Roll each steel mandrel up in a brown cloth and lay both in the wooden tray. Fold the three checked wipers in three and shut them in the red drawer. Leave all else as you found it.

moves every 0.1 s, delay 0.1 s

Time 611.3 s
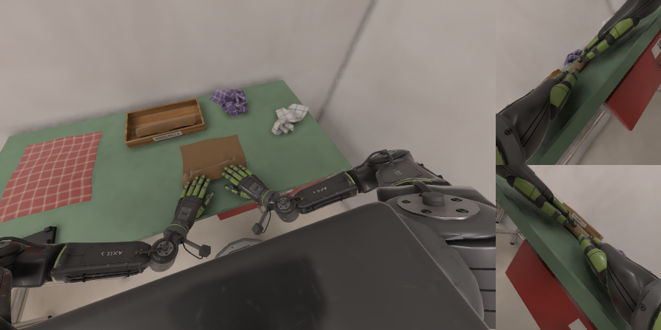C557 R490654317465588531434453558030t556604574i527643597m504653602r482645598l460623585e592593306 L456654304509588546482547413029t555396575i527356597m504347602r482355598l460377585e380587250 E482558

R497500508 L497500508e500496505
R497500509 L496500509e500495506
R497500508 L497500509r499501500
R497500508 L497500509r499501500
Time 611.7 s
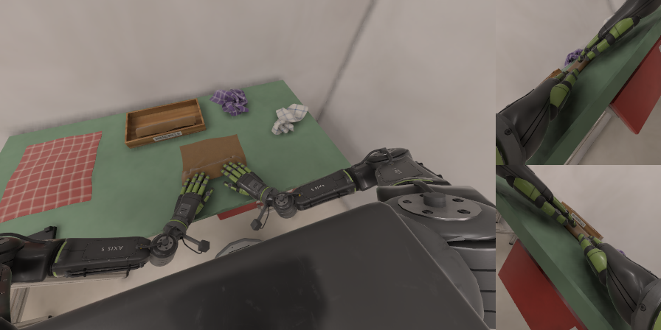C557 R489654320465588531434453558030t556604574i527643597m504654602r483646597l460623585e591593307 L455654308509588546482547414029t555396575i527356597m504347602r483354597l460377585e380586252 E482558

R497500507 L498500507r499500499
L499500503r499499497
R500499500 L500499500r500501499
Lr500501500
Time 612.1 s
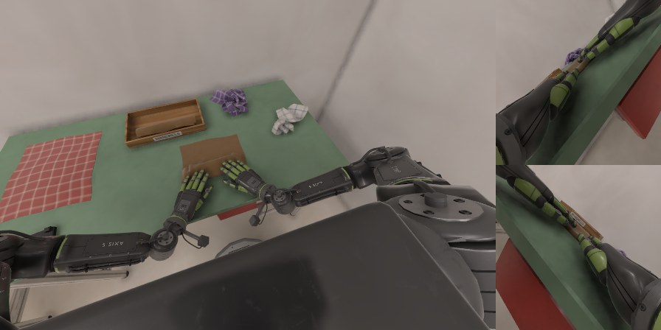C557 R488655323465588531434453558030t556604574i527643597m504654602r482645597l460623585e590593308 L454654310509588546482547413029t555396575i527356597m504347602r482358601l460377585e380585252 E482558

Lr501501500
R500499500e498498503 L500499500r500495494
R499500503 L499500503
R498500505 L498500506
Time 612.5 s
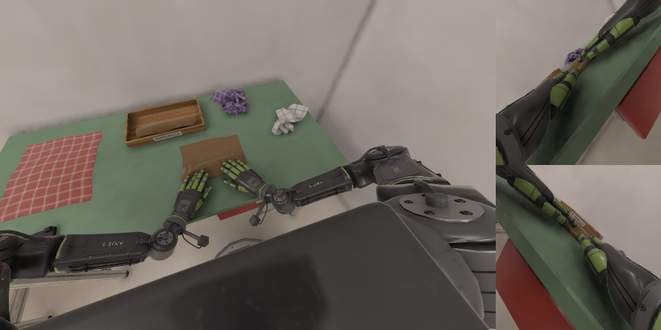C557 R488655323465588531434453558030t556604574i527643597m504654602r482645597l460623585e590592308 L454654311509588546482547413029t555396575i527356597m504347602r483360603l460377585e380585253 E482558

R498500506 L497500507r499496494
R498500507 L498500507
R498500507 L498501507r500500499
R498500506 L498500507r500500499
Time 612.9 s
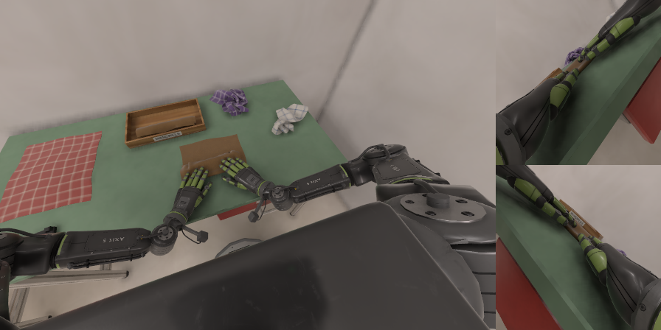C557 R487655326465588531434453558030t556604574i527643597m504654602r482645597l460623585e589592309 L453655314509588546482547413029t555396575i527356597m504347602r483357601l460377585e380584253 E482558

R498501505 L497500507r500497496
R498500505 L498500505
Lr499495494e501498504
R500499500 L500499500
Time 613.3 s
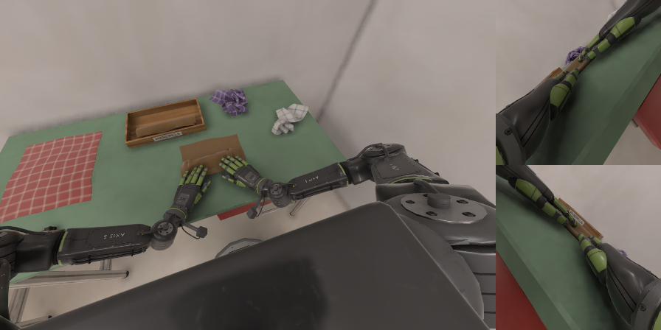C557 R486656329465588531434453558030t556604574i527643597m504654602r482645597l460623585e588592310 L452655317509588546482547414029t555396575i527356597m504347602r483358602l460377585e380584254 E482558

Lr500501500
Lr500501500
R500499500 L500499500r500501500
R499500503 L498500504r499495494
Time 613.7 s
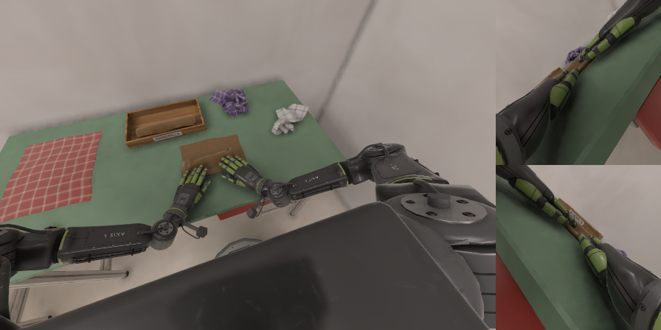C557 R486656329465588531434453558030t556604574i527643597m504654602r482645597l460623585e588592310 L452655317509588546482547413029t555396575i527356597m504347602r483360604l460377585e380584255 E482558

R497501507 L497501507r499494492
R497501508 L497501509r499493491
R497501508 L498501508r499496494
R498501507 L497501508r499500499
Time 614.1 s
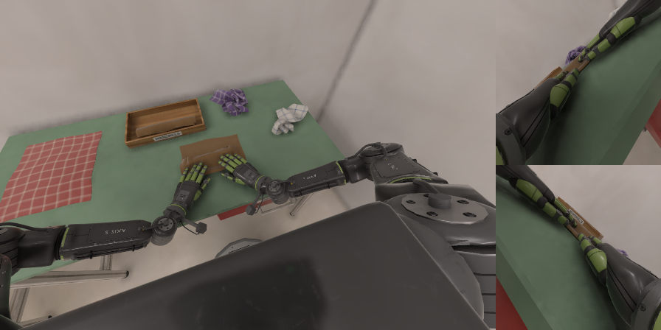C557 R485657331465588531434453558030t556604574i527643597m504654602r483645597l460623585e587592311 L451656320509588546482547414029t555396575i527356597m504347602r483357601l460377585e381583256 E482558

R498501506e496498505 L497501507r500501500
Lr500498497
R500499500
Lr499496495
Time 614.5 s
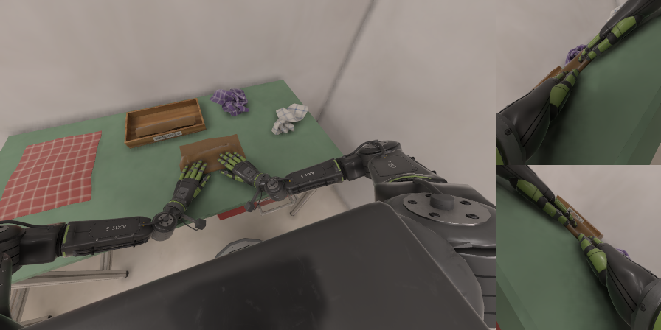C557 R484657334465588531434453558030t556604574i527643597m504654602r482645597l460623585e586591312 L450657323509588546482547413029t555396575i527356597m504347602r483360603l460377585e381583256 E482558

L500499499
hold
R500499500
R499500502 L499500502
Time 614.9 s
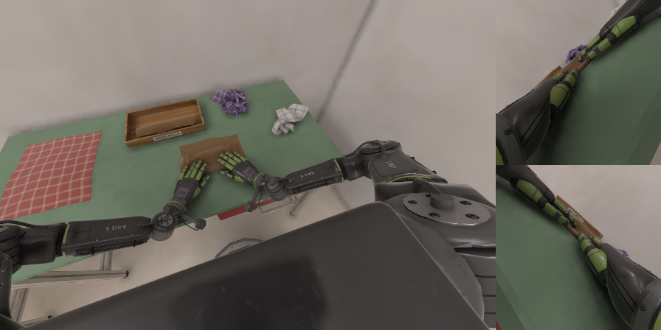C557 R484657334465588531434453558030t556604574i527643597m504654602r482645597l460623585e586591312 L450656323509588546482547413029t555396575i527356597m504347602r482359602l460377585e381583256 E482558

R498500505 L498500505
R498500506 L498500507
R498501507 L498501507r500497496e502497506
R498501507 L498501507r500496495
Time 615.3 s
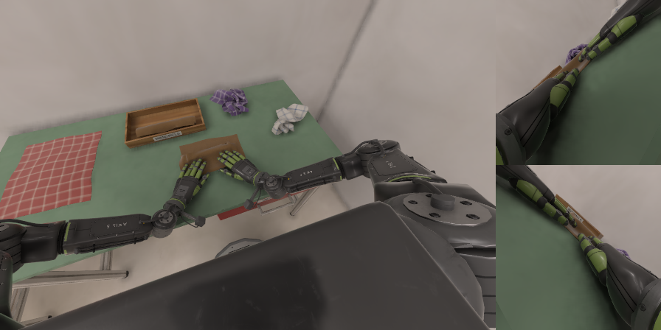C557 R484658336465588531434453558030t556604574i527643597m504654602r482645597l460623585e585591313 L449657325509588546482547414029t555396575i527356597m504347602r483359602l460377585e381583257 E482558

R498501507r500500499 L498501507
R499501505r500499500 L498500504r499496494
R499499501 Lr499496494
Lr499495493
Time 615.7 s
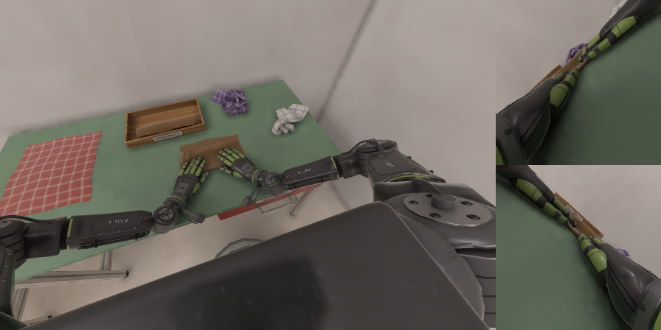C557 R483658339465588531434453558030t556604574i527643597m504654602r483644597l460623585e584592313 L448658327509588546482547414029t555396575i527356597m504347602r483357600l460377585e382583258 E482558

Rr500501500 Lr500497496
Lr500499498
Lr500499498 E501500
E515500
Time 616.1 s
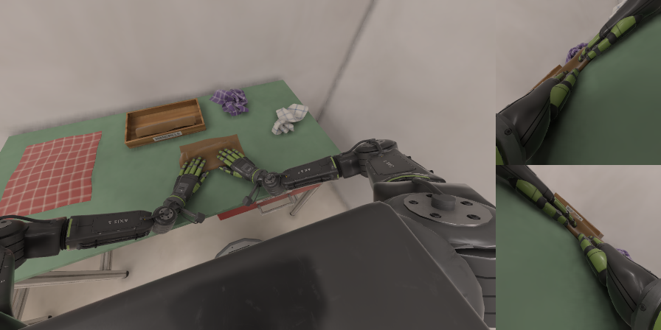C557 R483658339465588531434453558030t556604574i527643597m504654602r483645597l460623585e584592313 L448658327509588546482547413029t555396575i527356597m504347602r483357600l460377585e382582258 E482558

E542500
E575500
E602500
E614500
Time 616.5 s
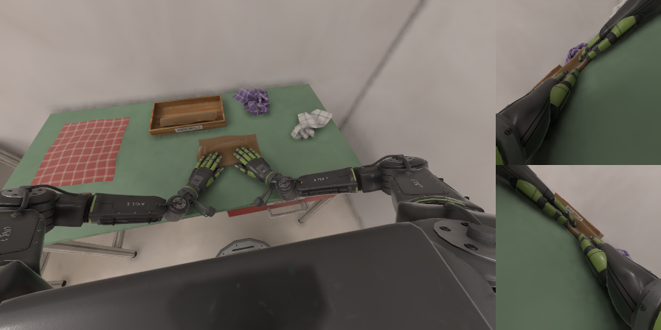C557 R504658340472588538447453570030t556604574i527643597m504654602r483645597l460623585e598592294 L468658336518588543465547419029t555396575i527356597m504347602r483357600l460377585e389582281 E493558

E605500
E579500
hold
hold
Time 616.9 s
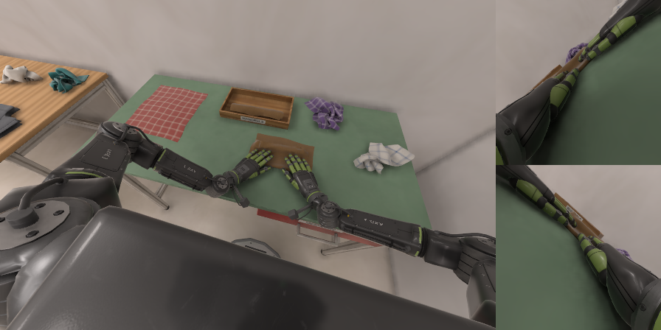C557 R546658328490588546480453586030t556604574i527643597m504654602r483645597l460623585e614592248 L512658339534588532435547440029t555396575i527356597m504347602r483357600l460377585e417582322 E518558

hold
hold
hold
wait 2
R499491498 L500490499
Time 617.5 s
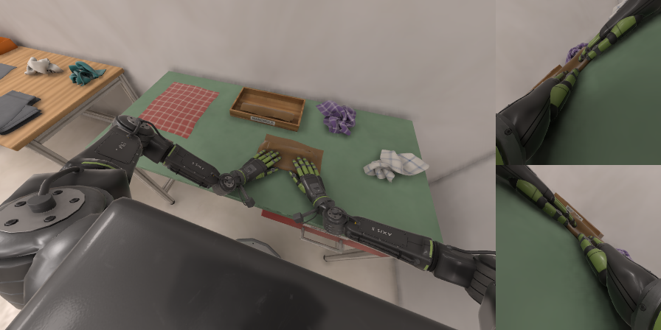C557 R550658326492588546484453587030t556604574i527643597m504654602r483645597l460623585e614592243 L516658338536588531433547443029t555396575i527356597m504347602r483357600l460377585e421582325 E520558

R499481498 L500481498
R500475498 L500475498
R500473499e508485503 L499473498e494483505
R500471500e508483504 L499470501e494480505
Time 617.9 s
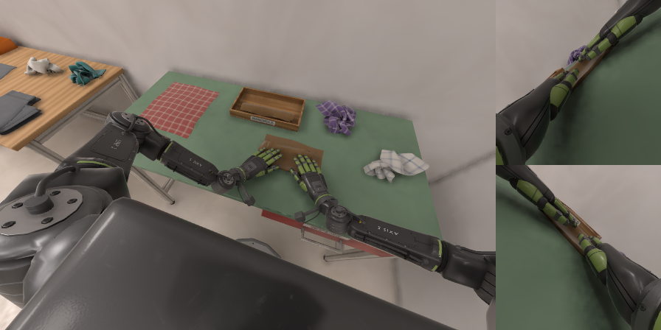C557 R550653326492588546484453587030t556604574i527643597m504654602r483645597l460623585e616588243 L516653338536588530433547443029t555396575i527356597m504347602r483357600l460377585e419579326 E520558

R502469503e508482504 L500468504e494479505
R505467507e508480504 L501467508e494478504
R506468510e507479505 L501469512499500500500e495477505
R506471514497502502500e505478510 L504472515496498500500e500476506
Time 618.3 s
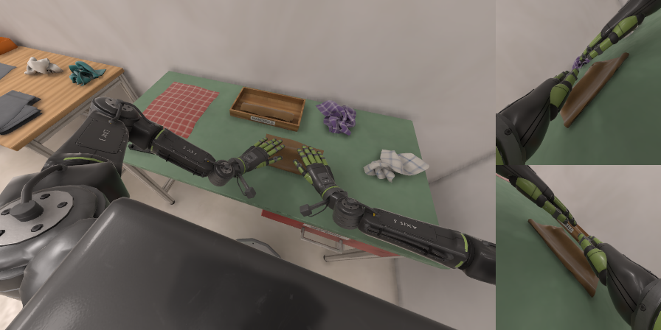C557 R551641327492588546484453587030t556604574i527643597m504654602r483645597l460623585e620580244 L516640339536588531433547443029t555396575i527356597m504347602r483357600l460377585e416570328 E520558

R507476517493504504500 L506477517492496502500
R506479521490505504500 L509480518490495503500
R505482523488506505500 L510483520488494503500
R503485524488506505500 L511486521488494503500
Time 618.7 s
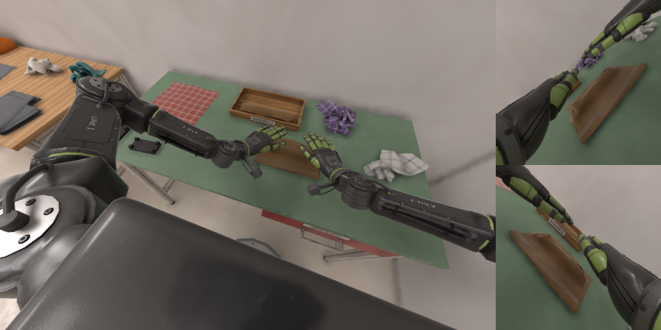C557 R554630333490591540489459591030t556604574i527643597m504654602r483645597l460623585e621571250 L518629346533591524434541437029t555396575i527356597m504347602r483357600l460377585e418560331 E520558

R503487525489506504500 L511488521489495503500e521473509
R503490524491505504500 L511491519490495503500
R502493521493504504500e491483520 L510493516492495503500
R501496512496503502500e493490513 L506496509
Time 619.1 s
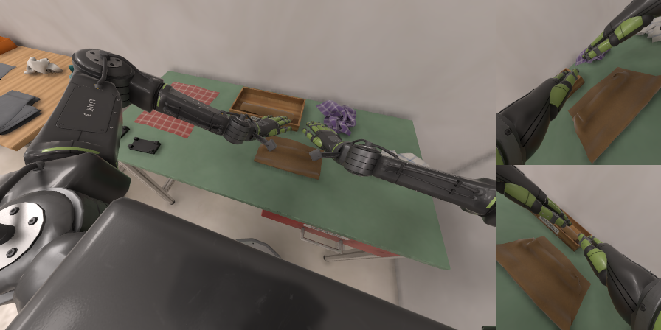C557 R556624344487596525499475597030t556604574i527643597m504654602r483645597l460623585e618562260 L523624355527596511438525426029t555396575i527356597m504347602r483357600l460377585e426548334 E520558

hold
R499499498500500500500 L499499499500500500500
hold
hold
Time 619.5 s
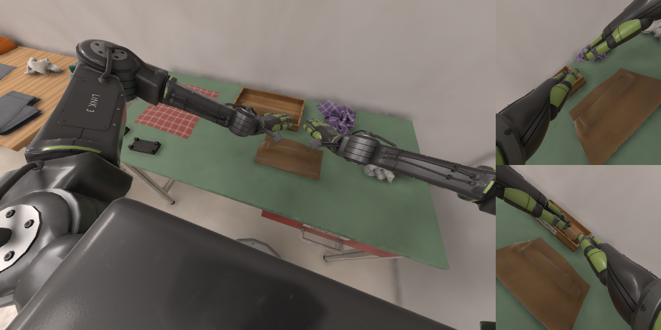C557 R556624348485597520503480598030t556604574i527643597m504654602r483645597l460623585e616560263 L525623358524597506440520422029t555396575i527356597m504347602r483357600l460377585e429546335 E520558

Lr500499498
Lt511508504i500505505m500502502r500499499
Lt523533520i499514514m501513511r501525516l501508508
Lt514562537i498528522m502530519r504573515l506542520
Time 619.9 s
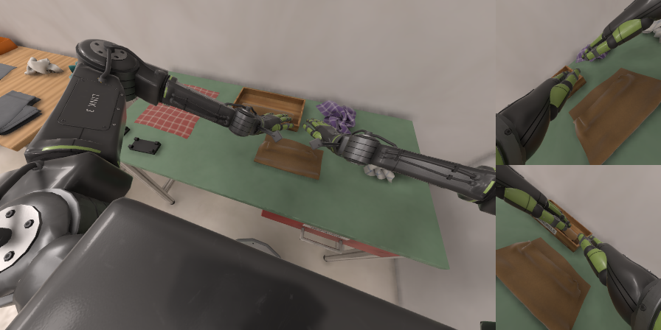C557 R556623348485597520503480598030t556604574i527643597m504654602r483645597l460623585e616560263 L525623358524597506440520422032t562401578i527360600m504348604r483359602l460377585e429546335 E520558

Lt479584544i498529520m502533518r506596479l515575501
Lt441584529i498519511m501531511r506569451l517570467
R500499499 Lt451553511i499512505r502526454l504538459
Lt468527498m500509501r501503479l506507473
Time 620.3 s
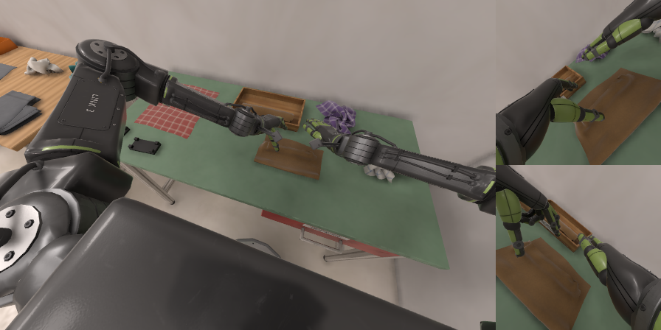C557 R556623348485597520503480598030t556604574i527643597m504654602r483645597l460623585e616560263 L525623358524597506440520422083t549485625i524388622m506384624r489457588l472454587e429546335 E520558

Lt489510497r500500493l504499492
Lt493505499i500497499l502500497
Rt510493504i500496505m500498502r500498502
Rt522468520i499486514m501490509r500476517l500493507
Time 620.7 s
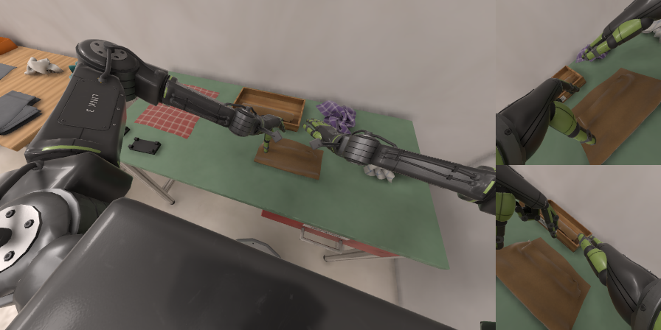C557 R556623348485597520503480598030t556603575i527643597m504653602r483645597l460623585e616560263 L525623358524597506440520422096t516513623i523397625m506393625r490460567l479461560e429546335 E520558

Rt513438538i498476520m502475518r504425518l506457519
Rt479416544i497469521m502463519r507403481l515424500
Rt442416529i498478513m501465513r506428453l516431470
Rt451449512i499487506r503473454l504463458
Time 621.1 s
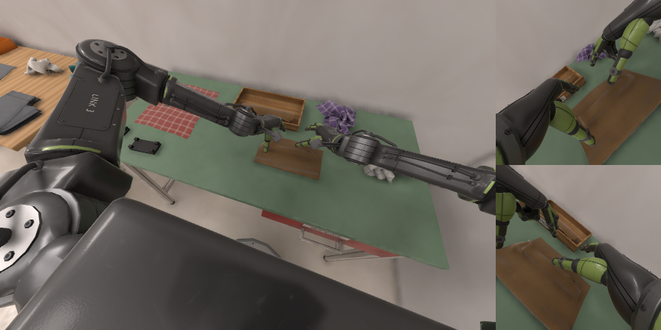C557 R556623348485597520503480598064t571544613i525619618m506627621r487567613l473576603e616560263 L525623358524597506440520422096t515513623i523396625m506393625r490460567l479461560e429546335 E520558

Rt468472498i500495502m500492501l505492476
Rr500500493l504500491
Rt494504500i500492502m500494500l503500496 Lt500492501i500506500m500506500
R499500500498501501500t497515501i500485501m500488500l502500497 L500500500498499500500t500486501i500512500m500512500
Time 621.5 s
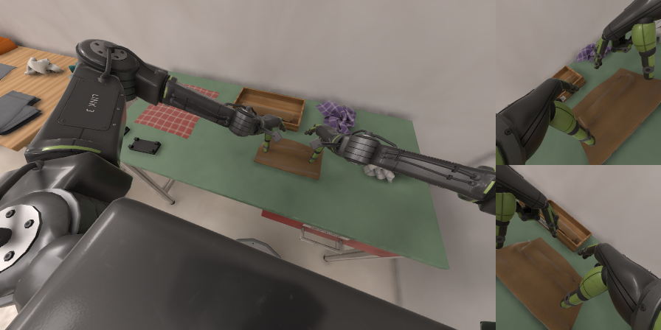C557 R556623348485597520503480598096t517489623i524606624m506606625r490540567l478539562e616560263 L525623358524597506440520422096t515512623i523396625m506394625r490460567l479461560e429546335 E520558

R499501502497501502500i500487501m500489500 L501501501496499500500t500486501i500512500m500512500
R500503503496501503500t499510500i500490500m500489500 L502502502495499500500i500512500m500512500
R500504504496501504500t500510500i500489500m500488500 L503503502494499500500i500513500m500512500
R500504504496502504500t500511500i500490500m500488500 L503504502494498500500t500497498i500512500m500512500
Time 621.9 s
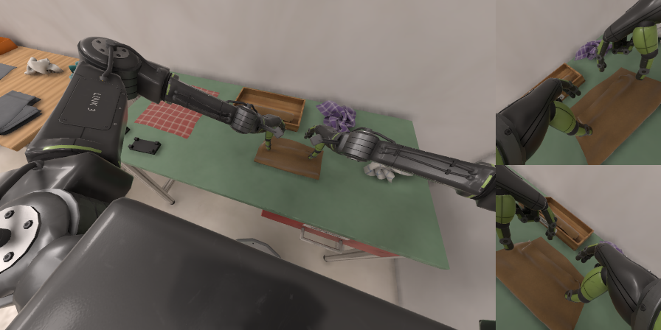C557 R556625349482597515505485599069t515506625i524589626m506591626r490540566l479539560e616559264 L525624359524597500441515420070t515496625i523413625m506410625r490460567l479461560e431545335 E520558

R499504503495502504500t500510500i500490500m500488500 L502503503494498500500t500490500i500512500m500512500
R499504503495501504500t500509500i500489500m500488500 L503503503494499500500t500488500i500512500m500512500
R499504504495501504500t500509500i500487500m500488500 L503503503493498499500t500488500i500511500m500512500
R500504504495502504500t500509500i500493500m500489500 L502503503494498500500t500490500i500505500m500510500
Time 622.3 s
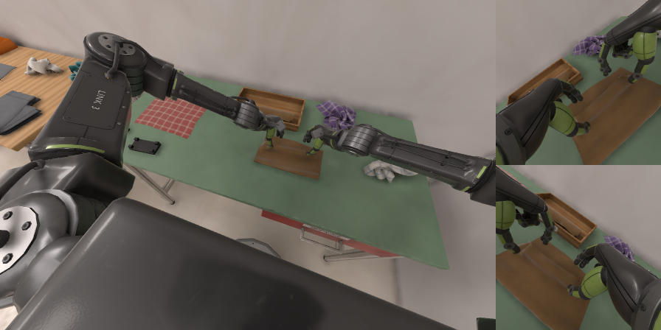C557 R556627351476597509508493599041t515518625i524574626m506575626r490540566l479539560e614558266 L527626360524597491443507418044t515486624i523429625m506425625r490460567l479461560e434544335 E520558

R499503503496502504500t500504499i500495499m500494499 L502503502494499500500t500490500i500503500m500505500e508499501
R499502503496502504500t500505499m500497499e496495506 L502502501495499500500t500499500i500502500m500501500
R500501502497501503500t500504499i500496499m500498499r500500499 L501502501496498500500t501490498i500507499m500506498r500499498l500499498e505503501
R500499501t500502500i500499500m500499500 Lt500497500i500501500m500502500r500499499l500500499
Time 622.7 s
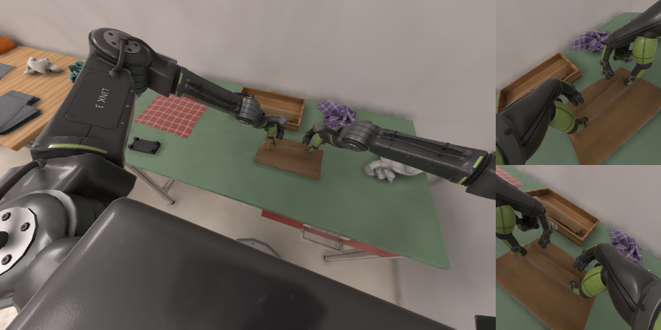C557 R555628353470595503511500599026t515526624i524567625m506567625r490540566l479539560e612557269 L528627361525596484445500416029t515478624i523434625m506432625r490460566l479461560e437543336 E520558

R499500499t501504499i500498500m500497500l500500499 L500500499499500500500t501487497i500504498m500505498r500499498l500500498
Rt500499500i500501500m500501500l501500500 Lt500500501i500497501m500498501r500500501l501500501
Rt500499500r500500501 Li500497501
Rt500498501m500501501
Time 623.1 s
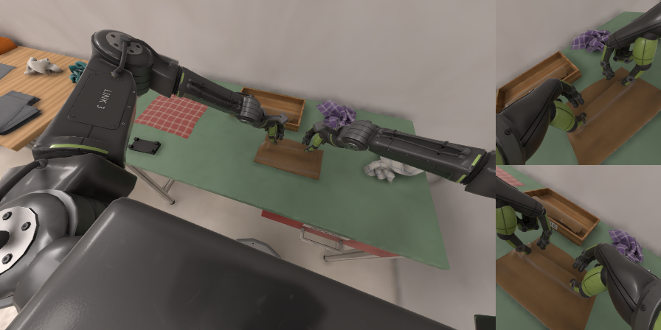C557 R555629353470595502511501599022t515528624i524566625m506566625r490540566l479539559e612557269 L528628361525595482445498416019t516470624i523436625m506436625r490460565l479461559e437543336 E520558

hold
hold
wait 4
R500499501496500501500 L500500501497500501500e504497500
R501499503493500502500 L501499502494500502500e511496501
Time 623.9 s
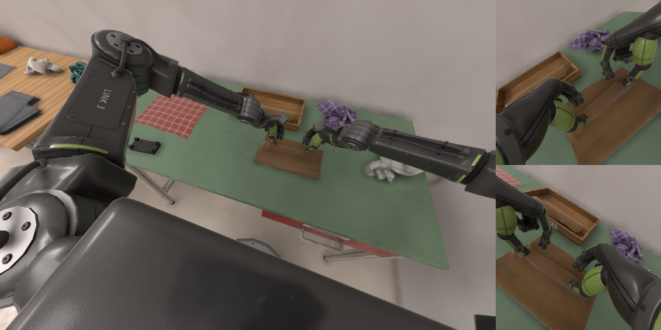C557 R555629353470595502511502599024t515527624i524566625m506566626r490540566l479539560e612557269 L528628361524595481445498416023t515473625i523434626m506434625r490460566l479461560e437543336 E520558

R501499504493500503500 L501498504493500502500e511496501
R501499504492500503500 L502498505492500503500e508502501
R502499504491500503500 L502499504491500503500e505509501
R502499504490500503500 L501500503490500503500e505512501
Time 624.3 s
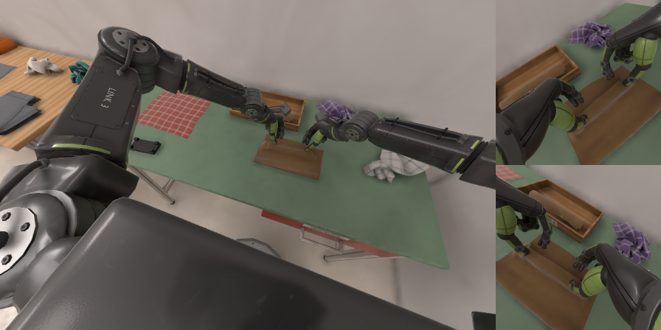C557 R556629354466593490511515598024t515527624i524566625m506566626r490540566l479539560e609555273 L529628363520593470446486417023t515473625i523434626m506434625r490460566l479461560e440542336 E520558

R501500503489500504500 L501500503489500504500
R501499504489500504500 L502499503489500504500
R501499504489500504500 L502500503489500504500
R501500503489500504500 L501500503489500504500
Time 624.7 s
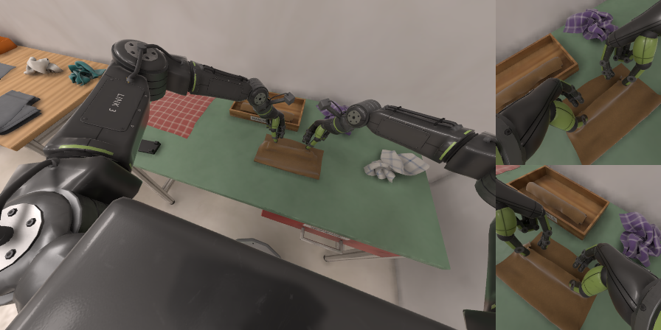C557 R556629356461589477510529595024t515527624i524566625m506566626r490540566l479539560e605556277 L529628364516589457447471420023t515473625i523434626m506434625r490460566l479461560e443547337 E520558

R501500502489500504500 L501500502488500504500
R501500502489500504500 L501500501489500504500
R500500502490500504500 L501500501490500504500
R500502500491500503500 L500501501491500503500
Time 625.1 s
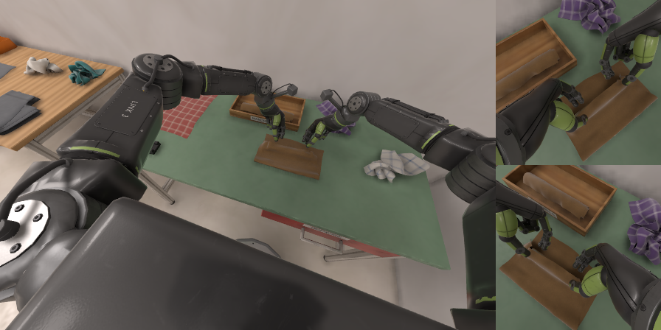C557 R557629357455581462507545589024t515527624i524566625m506566626r490540566l479539560e599559282 L530628365511581442449455427023t515473625i523434626m506434625r490460566l479461560e449553336 E520558

R500505500493500502500 L500505500493500503500
R501507500494500502500 L500507500495500502500
R500510499495500502500 L500509500495500502500
R500511499496500501500 L500511500496500502500
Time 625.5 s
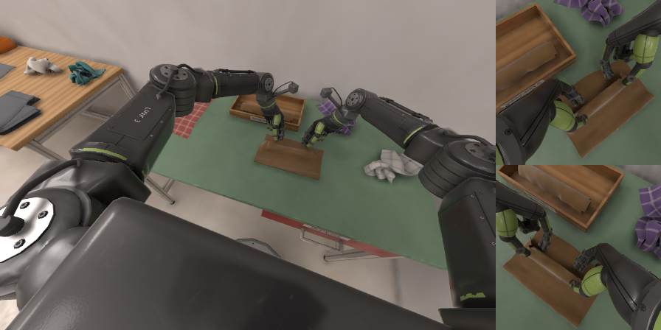C557 R557632357452573452505557582024t515527624i524566625m506566626r490540566l479539560e592563286 L530631365507574433451444433023t515473625i523434626m506434625r490460566l479461560e456558336 E520558

R500510499496500501500 L500511499497500501500
R500509499497500501500 L499509498497500501500
R499504498 L499504498
hold
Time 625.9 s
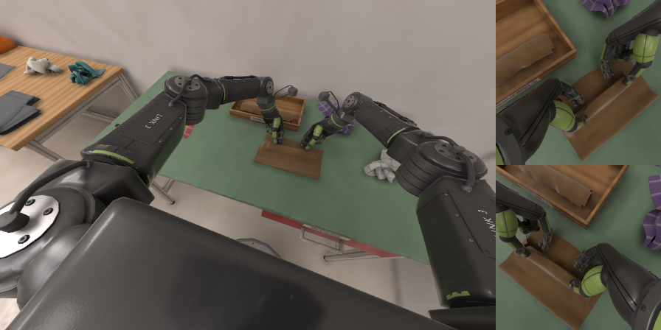C557 R557636358451570448503561579024t515527624i524566625m506566626r490540566l479539560e584567289 L530635365506570429452439437023t515473625i523434626m506434625r490460566l479461560e461563334 E520558

hold
R500499498
hold
hold
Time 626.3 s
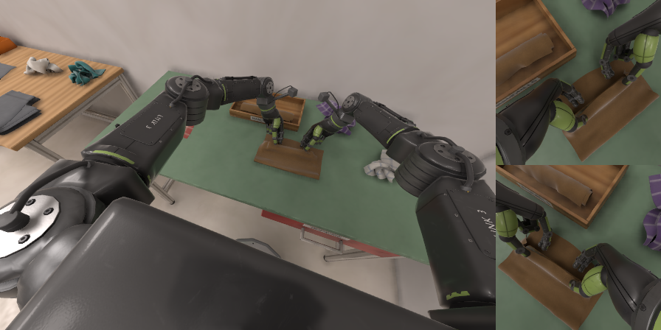C557 R557636358451570449504561579024t515527624i524566625m506566626r490540566l479539560e584567289 L530635365505570429452439437023t515473625i523434626m506434625r490460566l479461560e462563334 E520558

hold
hold
R499498497
hold
R500498497 L499498498
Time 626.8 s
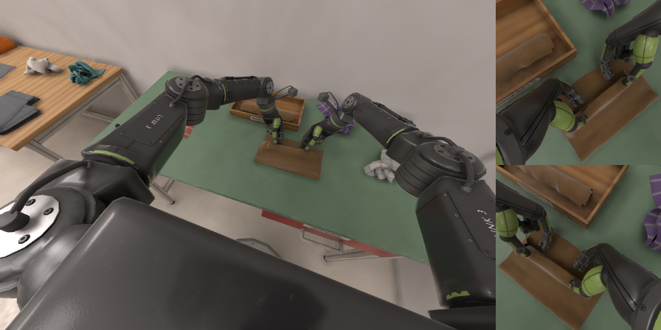C557 R557636357451570449504561579024t515527624i524566625m506566626r490540566l479539560e584567289 L530635365506570429452439436023t515473625i523434626m506434625r490460566l479461560e462563334 E520558

R500498497
hold
hold
R499498496 L499499496
